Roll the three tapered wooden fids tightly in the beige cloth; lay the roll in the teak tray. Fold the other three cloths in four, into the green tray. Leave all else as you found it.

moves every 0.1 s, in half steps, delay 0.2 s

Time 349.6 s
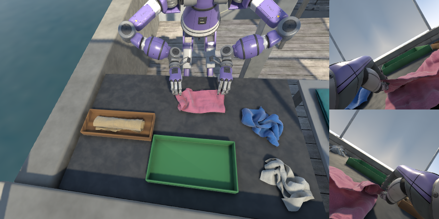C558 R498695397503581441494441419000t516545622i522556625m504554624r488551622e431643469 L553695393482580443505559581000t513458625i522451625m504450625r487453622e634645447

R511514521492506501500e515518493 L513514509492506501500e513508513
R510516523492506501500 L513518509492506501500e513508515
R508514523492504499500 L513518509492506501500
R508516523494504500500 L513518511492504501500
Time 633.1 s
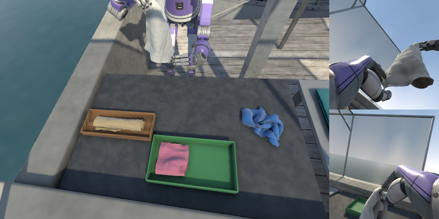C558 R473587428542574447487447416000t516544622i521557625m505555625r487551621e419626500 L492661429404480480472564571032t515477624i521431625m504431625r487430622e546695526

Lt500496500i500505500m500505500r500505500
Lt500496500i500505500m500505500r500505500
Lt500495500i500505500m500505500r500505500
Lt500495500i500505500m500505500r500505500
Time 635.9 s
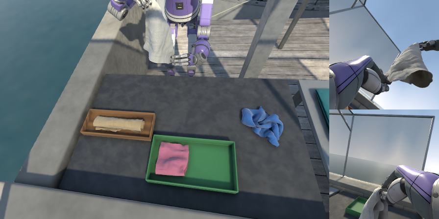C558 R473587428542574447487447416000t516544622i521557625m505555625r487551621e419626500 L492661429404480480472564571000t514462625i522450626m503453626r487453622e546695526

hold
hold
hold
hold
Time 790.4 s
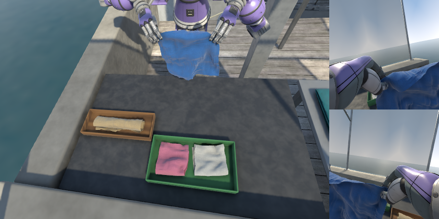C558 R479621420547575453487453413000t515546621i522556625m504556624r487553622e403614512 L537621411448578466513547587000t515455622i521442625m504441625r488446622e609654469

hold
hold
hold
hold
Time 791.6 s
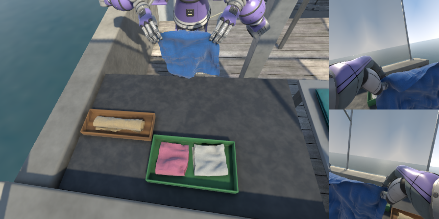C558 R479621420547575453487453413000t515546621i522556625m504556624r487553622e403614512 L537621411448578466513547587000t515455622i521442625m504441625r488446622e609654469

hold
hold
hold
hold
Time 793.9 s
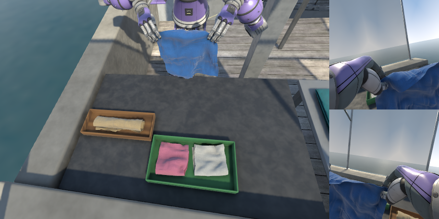C558 R477622424547575453487453412000t515546621i522556625m504556624r487553622e401614515 L534622416448578466513546588000t515455622i521442625m504441625r488446622e606654473

B469473502
B475478502
B484486501
hold
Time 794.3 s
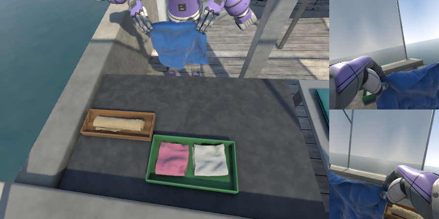C558 R467621441547575453488453413000t515546621i522556625m504556624r487553622e391614530 L524621432448578466513547587000t515455622i521442625m504441625r488446622e597654489

hold
B500500500
hold
hold
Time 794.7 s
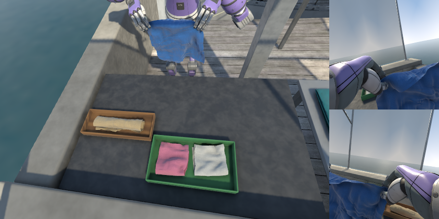C558 R465621443547575453488453413000t515546621i522556625m504556624r487553622e388614534 L522621435448578466512547588000t515455622i521442625m504441625r488446622e594654493

hold
hold
hold
hold
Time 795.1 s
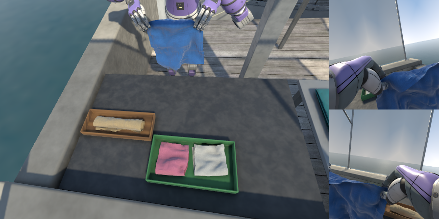C558 R465622444547575453488453413000t515546621i522556625m504556624r487553622e388614535 L522621435448578466512547588000t515455622i521442625m504441625r488446622e594654494

hold
hold
hold
hold
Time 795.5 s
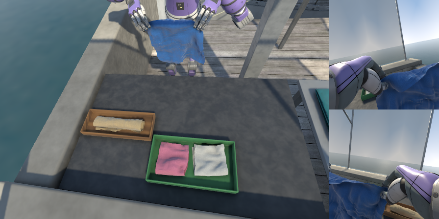C558 R465622444547575453488453413000t515546621i522556625m504556624r487553622e388614535 L522621436448578466512547588000t515455622i521442625m504441625r488446622e594654494

hold
hold
hold
hold
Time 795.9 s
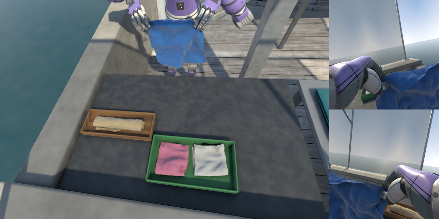C558 R465622444547575453488453413000t515546621i522556625m504556624r487553622e388614535 L522621435448578466512547588000t515455622i521442625m504441625r488446622e594654494

hold
hold
hold
hold
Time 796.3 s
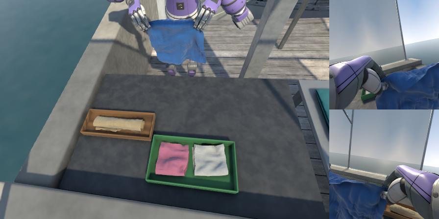C558 R465622444547575453488453413000t515546621i522556625m504556624r487553622e388614535 L522621435448578466512547588000t515455622i521442625m504441625r488446622e594654494

hold
hold
hold
hold
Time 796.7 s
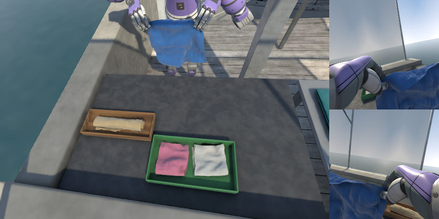C558 R465622444547575453488453413000t515546621i522556625m504556624r487553622e388614535 L522621435448578466512547588000t515455622i521442625m504441625r488446622e594654494

hold
hold
hold
hold
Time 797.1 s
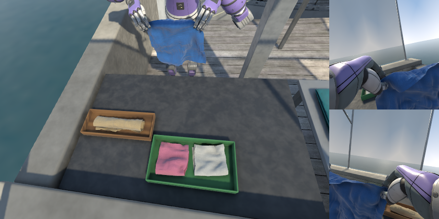C558 R465622444547575453488453413000t515546621i522556625m504556624r487553622e388614535 L522621435448578466512547588000t515455622i521442625m504441625r488446622e594654494

hold
hold
hold
hold
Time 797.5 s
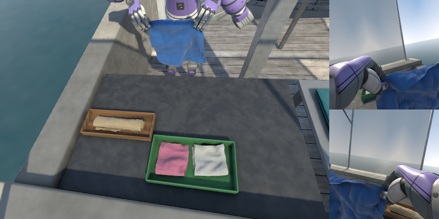C558 R465622444547575453488453413000t515546621i522556625m504556624r487553622e388614535 L522621435448578466512547588000t515455622i521442625m504441625r488446622e594654494

hold
hold
hold
hold
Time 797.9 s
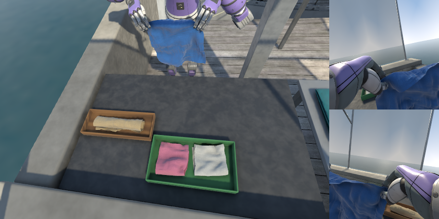C558 R465622444547575453488453413000t515546621i522556625m504556624r487553622e388614535 L522621435448578466512547588000t515455622i521442625m504441625r488446622e594654494

hold
hold
hold
hold
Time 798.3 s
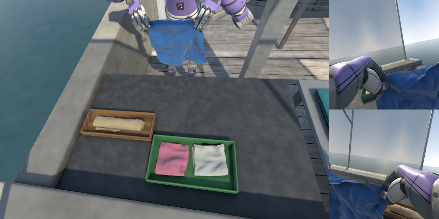C558 R465622444547575453488453413000t515546621i522556625m504556624r487553622e388614535 L522621435448578466512547588000t515455622i521442625m504441625r488446622e594654494

hold
hold
R500500502 L500502502
R502502506502500500500 L501508508502500500500
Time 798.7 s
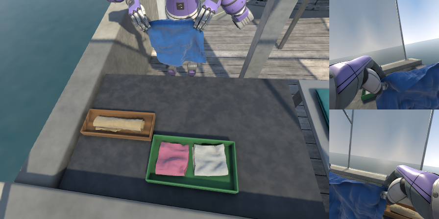C558 R465622444547575453488453413000t515546621i522556625m504556624r487553622e388614535 L522621435448578466512547588000t515455622i521442625m504441625r488446622e594654494

R503504512 L503516514
R505508520504500498500 L503526520504500500500
R504512524506500498500 L502534524506502502500
R504516524508500501500 L502536524508502503500
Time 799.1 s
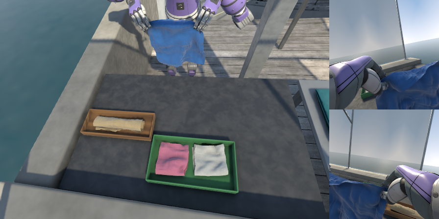C558 R465622445547575454488454412000t515546621i522556625m504556624r487553622e388614535 L523624438448579467512546588000t515455622i521442625m504441625r488446622e595655495

R504518522508500501500 L504536522508500501500
R504520522506498498500 L502538522508500501500
R503520520506498498500 L502538522506500500500
R503522520506500500500 L503540520506500500500
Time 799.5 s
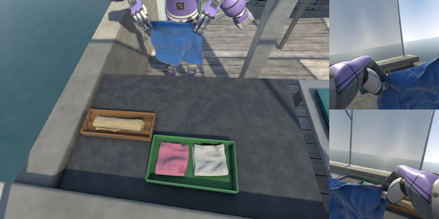C558 R466626451547577458487459410000t515546621i522556625m504556624r487553622e387614537 L523632443447580471512541590000t515455622i521442625m504441625r488446622e598660500

R505524518508500501500 L503540518508502501500
R505526516508500499500 L503540516508502501500
R503528514508500499500 L501540514506500500500
R501530512506500500500 L501542512506500498500
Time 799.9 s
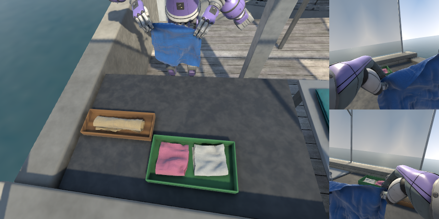C558 R467631455548579462488463408000t515546621i522556625m504556624r487553622e386616539 L524640447446581476513536592000t515455622i521442625m504441625r488446622e600664505

R501530510506500500500 L501544510508500499500
R501534508508500499500 L501542508508500501500
R499538508508500499500 L501544508508500501500
R500538506506500498500e500502504 L501544508506500498500
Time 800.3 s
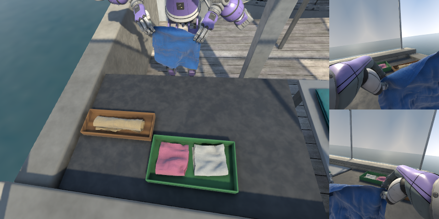C558 R468637458548581466487468406000t515546621i522556625m504556624r487553622e385618540 L524650450447582480513532594000t515455622i521442625m504441625r488446622e602668511

R502540506508500499500e498506502 L501544508506500498500
R502540506508500501500e498512500 L502544506508500499500
R502544506506500500500e500512500 L500544506508500499500
R500542506504500498500e502512502 L500540504506500498500
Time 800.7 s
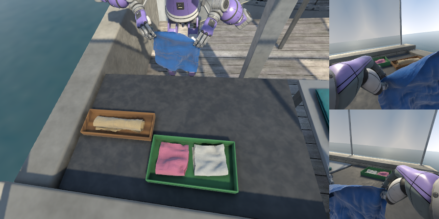C558 R468646459549582471487474404000t515546621i522556625m504556624r487553622e385619540 L524659452447583484513527596000t515455622i521442625m504441625r488446622e603671516

R500546504506500498500 L500542502
R499538490502500500500 L499536492500500500500
R498526476496502504500 L499526480494500500500
R496518466490502503500 L496516470490502501500
